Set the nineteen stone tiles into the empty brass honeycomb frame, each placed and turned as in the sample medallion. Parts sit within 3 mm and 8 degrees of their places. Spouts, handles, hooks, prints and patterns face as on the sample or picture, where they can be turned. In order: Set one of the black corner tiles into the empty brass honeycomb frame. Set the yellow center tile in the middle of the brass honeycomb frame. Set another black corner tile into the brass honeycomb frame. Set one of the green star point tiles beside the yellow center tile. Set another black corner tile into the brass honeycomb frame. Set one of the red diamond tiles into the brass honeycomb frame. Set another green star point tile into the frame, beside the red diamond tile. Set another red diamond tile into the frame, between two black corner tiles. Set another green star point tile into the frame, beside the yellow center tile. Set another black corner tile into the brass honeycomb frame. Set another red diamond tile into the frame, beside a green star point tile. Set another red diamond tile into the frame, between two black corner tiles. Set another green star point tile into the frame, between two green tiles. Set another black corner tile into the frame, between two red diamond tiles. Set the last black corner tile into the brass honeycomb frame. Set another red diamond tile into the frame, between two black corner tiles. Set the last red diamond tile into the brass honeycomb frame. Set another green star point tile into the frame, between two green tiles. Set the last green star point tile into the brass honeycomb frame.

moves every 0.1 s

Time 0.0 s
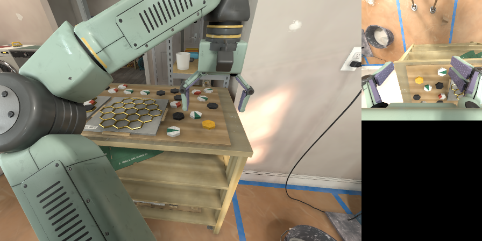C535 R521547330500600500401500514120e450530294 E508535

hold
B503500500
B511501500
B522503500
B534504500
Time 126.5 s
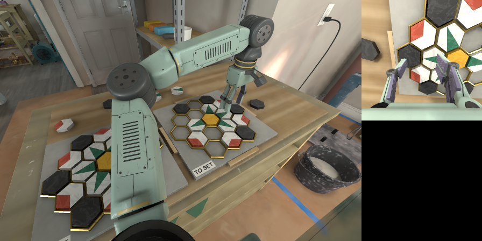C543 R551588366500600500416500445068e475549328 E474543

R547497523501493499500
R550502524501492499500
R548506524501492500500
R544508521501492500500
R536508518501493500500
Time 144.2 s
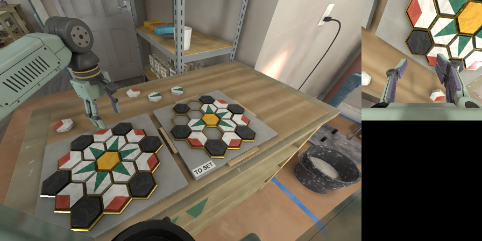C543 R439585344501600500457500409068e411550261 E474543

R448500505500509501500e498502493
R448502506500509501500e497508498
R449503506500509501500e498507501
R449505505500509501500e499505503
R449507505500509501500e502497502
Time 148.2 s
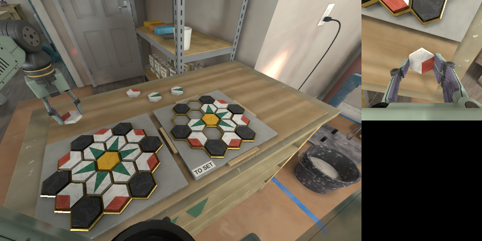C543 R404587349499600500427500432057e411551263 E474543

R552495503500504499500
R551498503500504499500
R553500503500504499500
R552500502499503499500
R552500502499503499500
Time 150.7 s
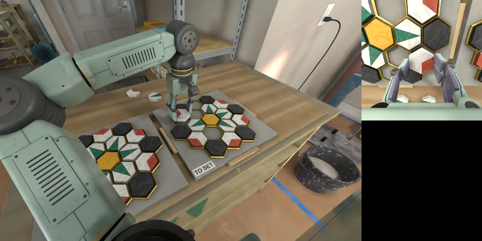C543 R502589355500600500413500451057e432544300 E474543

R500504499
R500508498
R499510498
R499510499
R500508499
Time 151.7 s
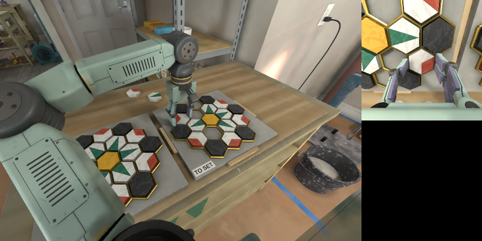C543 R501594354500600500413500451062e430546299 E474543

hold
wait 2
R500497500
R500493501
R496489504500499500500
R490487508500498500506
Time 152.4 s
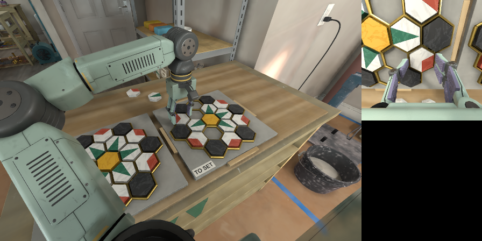C543 R501592355500600500413500451062e431545299 E474543

R481486516500497500500
R474486523500497500500
R468489529500497500500
R463493533500496500500
R461497535500496500500
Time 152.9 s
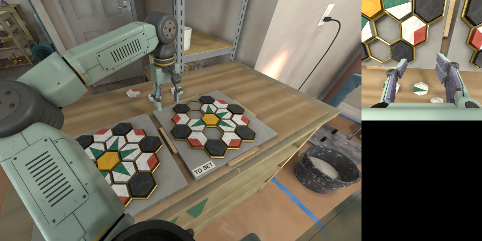C543 R486585368501600500416500446068e431545299 E474543

R461499535501497501500
R461500535501497501500
R461501535501497501500
R460502536500497501500
R461503535500496501500
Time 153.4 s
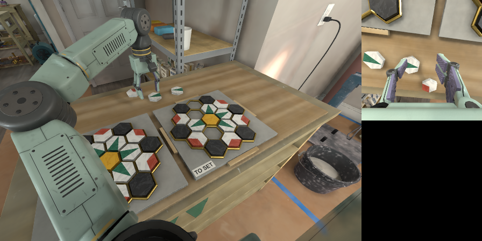C543 R465585386501600499419500441068e434548305 E474543

R460506536501496501500
R461508535501497501500
R467508531501497500500
R473508526501497501500
R481506519501497501500
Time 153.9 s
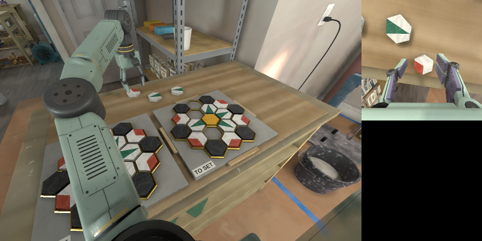C543 R447588402501600499423500436068e445552316 E474543

R488504512501498501500
R493502507
R496501504
R498501502
hold
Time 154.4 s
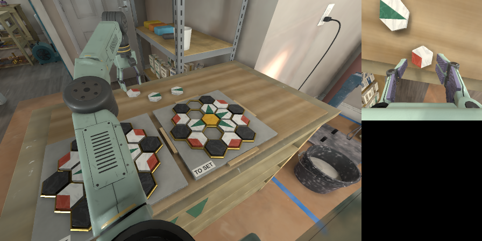C543 R442590406500600500424500435068e450554320 E474543

hold
hold
hold
R500506500500503500500
R500512500500507500500
R500516500500507500500
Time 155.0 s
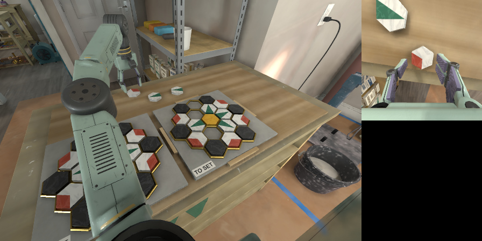C543 R442593407500600500421500438068e449555320 E474543

R500514499500504500500
R500510499500502500500
R500506500
hold
R500501500
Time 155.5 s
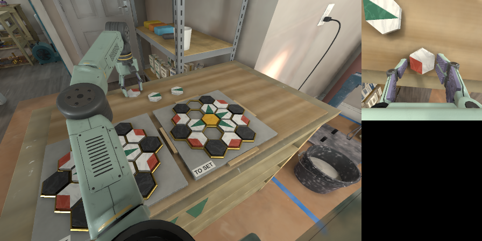C543 R442597406500600500419500442068e446557318 E474543

R500500500500500500486
hold
hold
hold
hold
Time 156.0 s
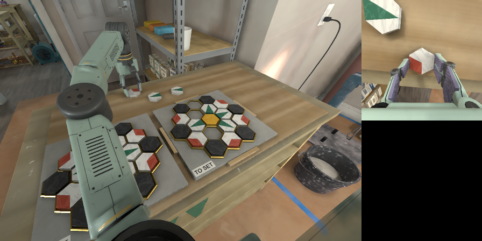C543 R442598406500600500419500442057e446557319 E474543

hold
R500496500500500500492
R501491499
R506486498500496500500
R512482496500492500500
R522481492500489500500
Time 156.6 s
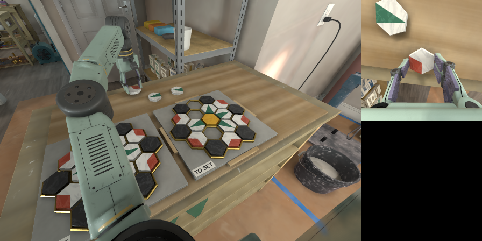C543 R444592406500600500422500437057e447554318 E474543

R532480487500486500500
R541484483500485499500
R547490482500485499500
R549495482500484499500
R550499481499484499500
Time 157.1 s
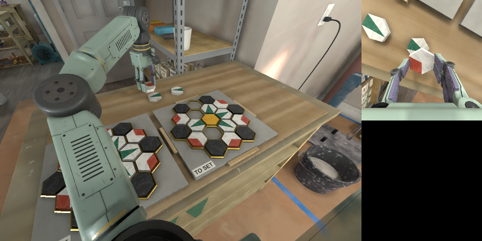C543 R463586398499600501440500420057e443549313 E474543

R551500481499485499500
R551500481500485499500
R550500482500485499500e507490500
R549502482500485499500
R551504481500485499500
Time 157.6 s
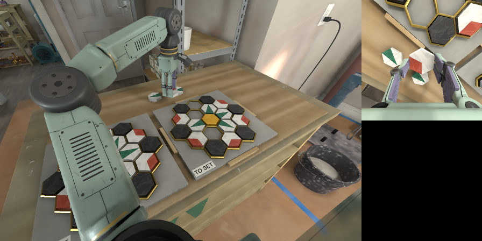C543 R493586388500600501468500405057e446544313 E474543

R549505481499485499500
R542505484499484499500
R535505487500485499500
R524503491500489500500
R516502494500492500500e505504505
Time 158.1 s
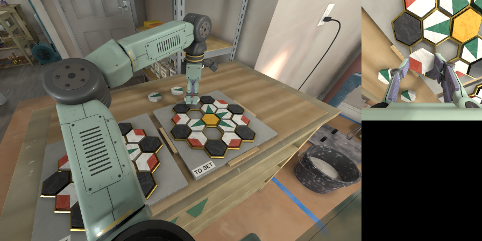C543 R514588380500600500494500400057e452542315 E474543

R509502497500495499500e501509505
R504501498e499509504
hold
hold
R500500500
hold
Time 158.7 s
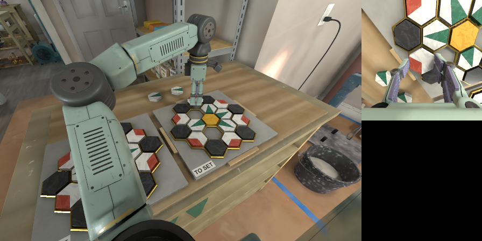C543 R516589379500600500498500400057e452545317 E474543

hold
R500504500
R500509500
R499510501
R499509501
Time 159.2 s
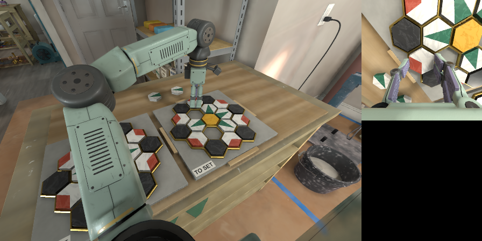C543 R516592379500600500498500400057e451546317 E474543

R500507500
R500506500
hold
R500502500500500501510
R500500500500500501505
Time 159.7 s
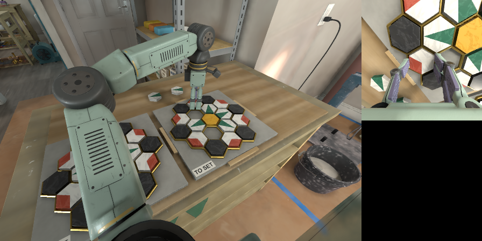C543 R516594379500600500498500400057e451547318 E474543

hold
hold
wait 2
R500497500
R499494500
R497490504500502500500
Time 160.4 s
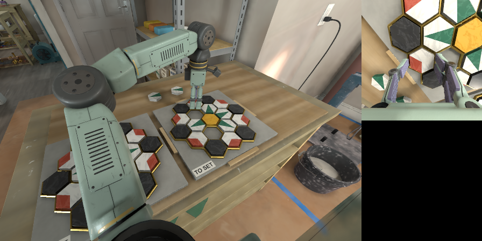C543 R516593379500600500498500400062e451546317 E474543

R494487510500505500506
R490485518500508500500
R486486525500510500500
R482490532500510500500
R479496535500510500500
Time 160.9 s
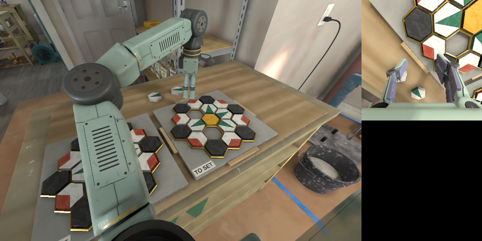C543 R510586390500600500483500401068e456546320 E474543

R477502538501510500500
R477506538501510500500
R481508533501510501500
R484508528501510501500
R489506519501508501500
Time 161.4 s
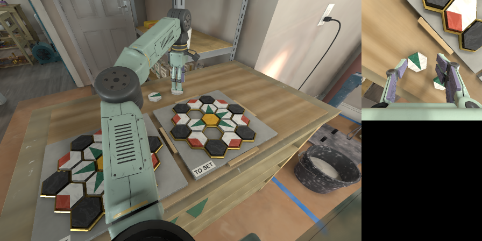C543 R499588407500600500467500406068e467551327 E474543

R493504513501505501500
R496502508501503500500
R498501504
hold
hold
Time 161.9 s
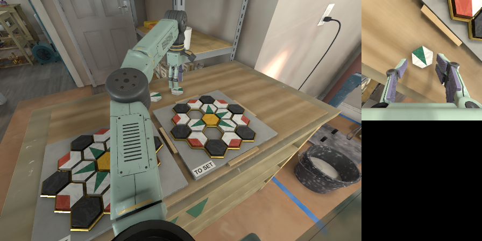C543 R496590412500600500460500408068e470552328 E474543

hold
hold
hold
R499506500
R499513499
R499516499
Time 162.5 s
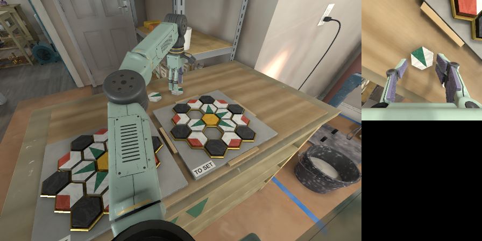C543 R496592412500600500460501408068e468553328 E474543

R500515500
R500510500
R500506500
hold
R500501500
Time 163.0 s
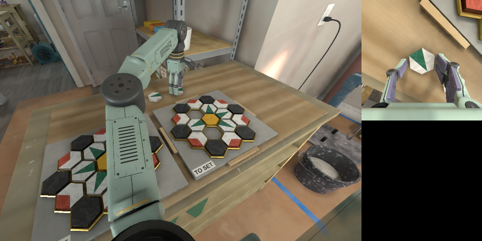C543 R496597411500600500460500408068e466555328 E474543

R500501500500500500486
hold
hold
hold
hold
hold
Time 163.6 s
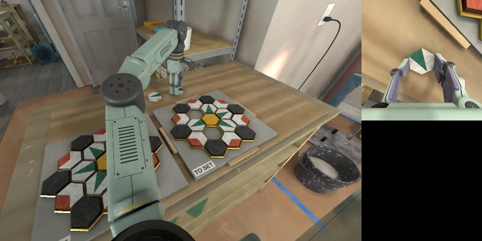C543 R496597411500600500460500408057e466555328 E474543

R500496500500500500492
R500491499500501500500
R502485495500504500500
R504482489500507500500
R508481479500511500500
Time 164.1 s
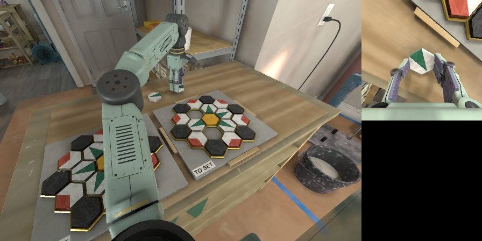C543 R497591408500600501454501411057e465553327 E474543

R512482470499513500500
R515484462499514500500
R517489457499514500500
R518496453499515500500
R518500454499515500500
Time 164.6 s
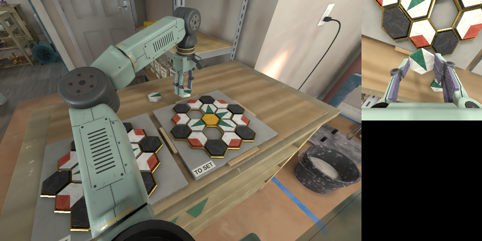C543 R505585389499600501434500425057e453548319 E474543

R519503453499514499500
R518505454499514499500
R516506459499515500500
R513505468499514500500
R510504477499511500500
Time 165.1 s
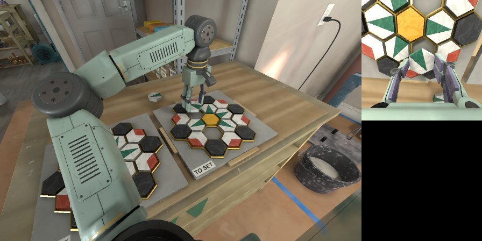C543 R514588366500600501415500447057e444548313 E474543

R506502486499507499500
R503502492499504499500
R502501496
R501500498500501500500
hold
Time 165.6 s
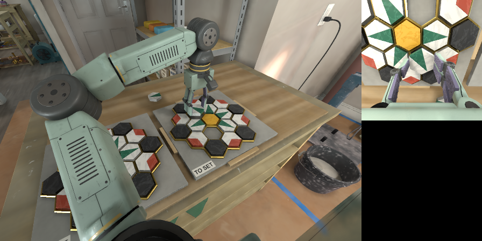C543 R516589363500600500413500452057e443549313 E474543

hold
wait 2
R500504500
R500507500
R500509500
R500508500
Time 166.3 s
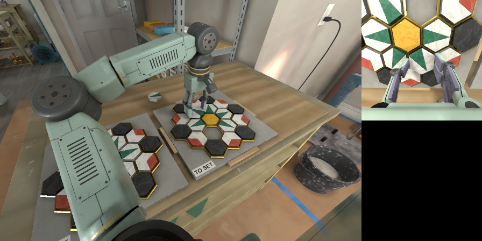C543 R516592363500600500412500452057e442550313 E474543

R500506500
R500504500
R500502500
R500501500500500500510
R500501500500500500505
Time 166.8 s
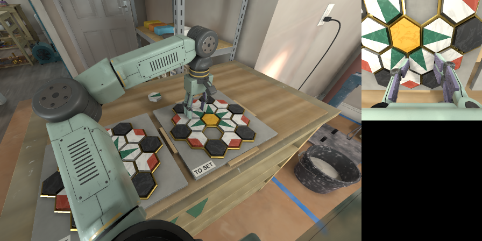C543 R516593363500600500412500452058e442551313 E474543

hold
hold
hold
hold
R500498500
R499495500
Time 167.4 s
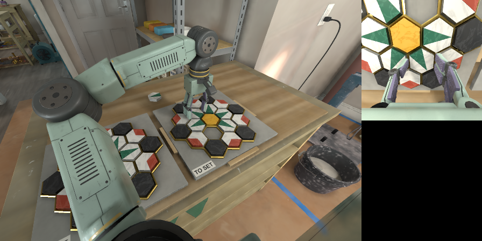C543 R516593363500600500412500452062e442551313 E474543

R496490504
R490487508500501500506
R481487515500502500500
R472488522
R464490528500502500500
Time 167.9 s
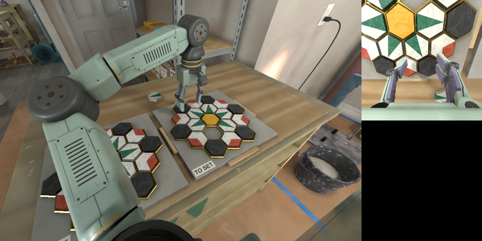C543 R508587369500600500412500453068e441550312 E474543

R460494531
R458499533500502501500
R457502534
R458505533501502501500
R458507533501502501500
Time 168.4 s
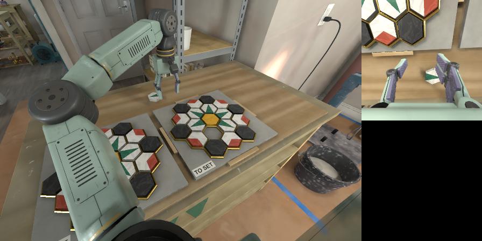C543 R485586386501600499410500457068e440552312 E474543

R463508529501502501500
R471507523501502500500
R479506517
R487504511501501501500
R493503507
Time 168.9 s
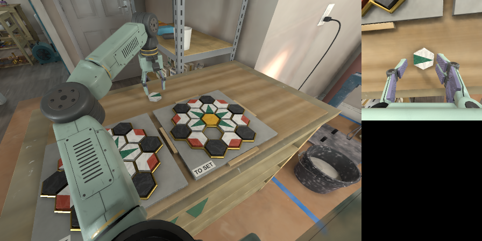C543 R471589397501600500409500459068e442555315 E474543

R496501503
hold
R500500501
hold
hold
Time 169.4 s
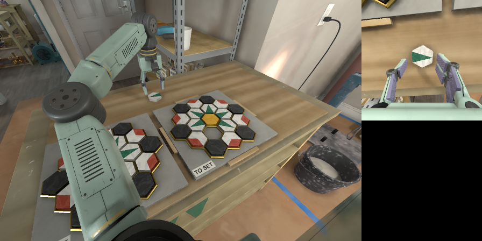C543 R470590398500600500409500460068e443555315 E474543

hold
R500506499500501500500
R500513499
R499516500500501500500
R499514500500501500500
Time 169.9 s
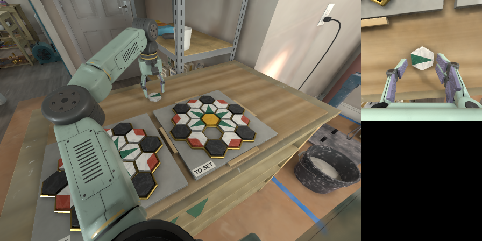C543 R470594398500600500408500461068e441557315 E474543

R500510500
R500506500
hold
hold
R501500500500500500486
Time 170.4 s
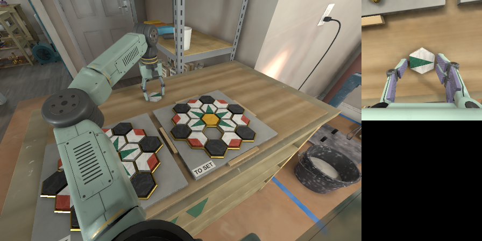C543 R469597398500600500408500461068e440558315 E474543

hold
R500500500
hold
hold
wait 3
R500496500500500500492
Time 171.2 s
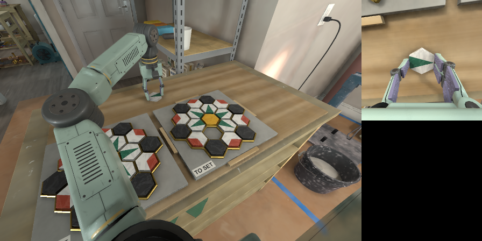C543 R470597398500600500408500461057e440558315 E474543

R501491499500499500500
R505485495500495500500
R510482490500491500500
R518481482500486500500
R525482474500483500500
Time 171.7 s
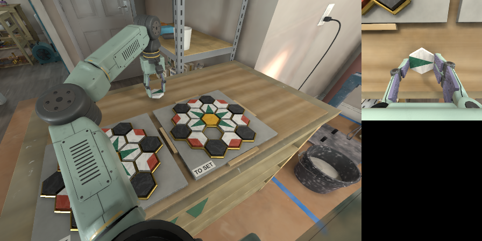C543 R474590393500600500414500449057e440554313 E474543

R532485466500481499500
R537489462499481499500
R540495459499481499500
R541499459499481499500
R539500460499481499500
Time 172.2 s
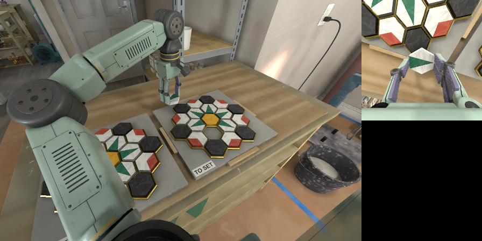C543 R494585374499600501436500423057e437548307 E474543

R539500459499481499500
R541501458499481499500
R541502459499481499500e507482496
R539503460499481499500e508491502
R539504460499480499500e510499508
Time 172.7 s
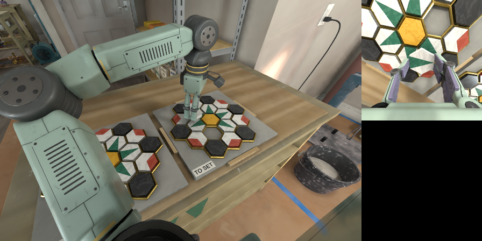C543 R515586352499600501467500406057e439542306 E474543

R535505465499481499500e511502510
R529505471499482499500e511505512
R521504479500485499500e508504509
R513503487500490500500
R507501493499494500500
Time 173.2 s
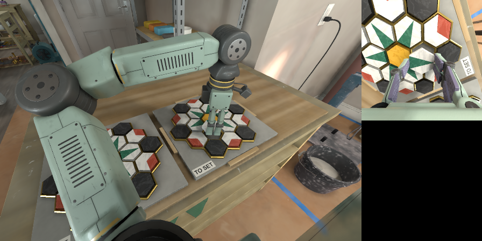C543 R528588339500600501495501400057e444542310 E474543

R504500496
hold
hold
hold
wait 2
R500504501
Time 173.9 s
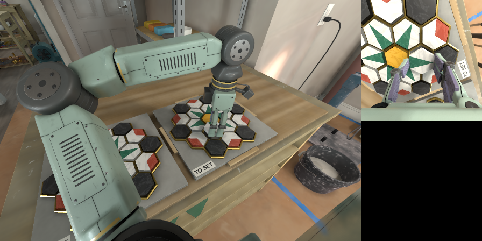C543 R529589338500600500498500400057e444542310 E474543

R501508501
R501509500
R500508500
R500506500
R500504500
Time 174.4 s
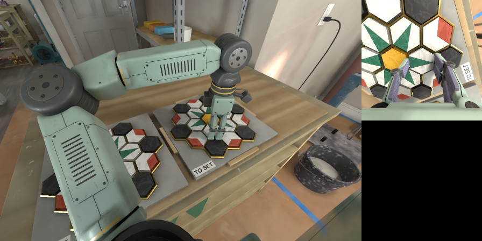C543 R530593338500600500498500400057e444543311 E474543

R500503500
R500501500501500500510
R500501500501500500505
hold
hold
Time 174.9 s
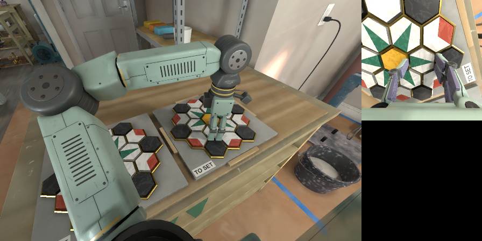C543 R530593338500600500498500400062e444544311 E474543

hold
hold
R500495500
R500487500
R503478502
R508472504500500500540
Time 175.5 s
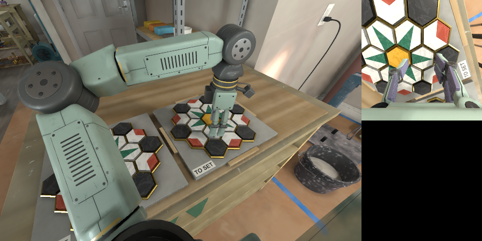C543 R531586339500600500498500400062e445541311 E474543

R516470508500500500540e520498513
R521470512500500500540e527501518
R527471515500500500540e533494516
R531469517500500500540
R533470518500500500540
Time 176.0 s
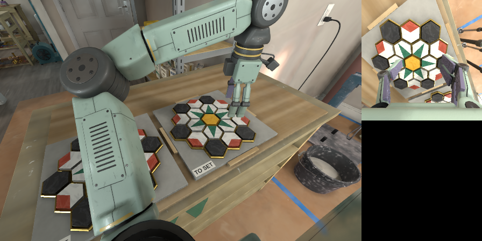C543 R544570346500600499498499400093e460538318 E474543

R532471518
R528478515
R523484512
R516492509
R510498506
